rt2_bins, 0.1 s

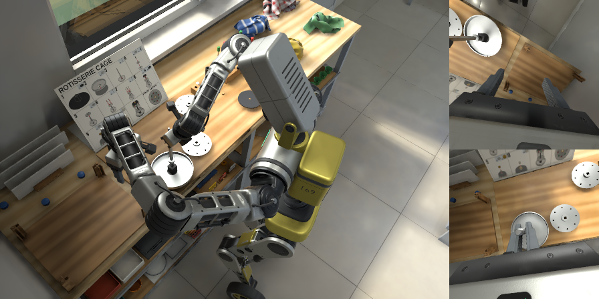R 433 67 239, 51 -14 -85, -26 -96 0, 10. L 456 266 305, 0 0 -100, 0 100 0, 80. Base. Camera -8 722 1276, 19 -55 -81, -91 -42 7

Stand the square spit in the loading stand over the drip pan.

0 128 128 126 128 128 128 255 128 128 128 128 128 128 70 128 128 128
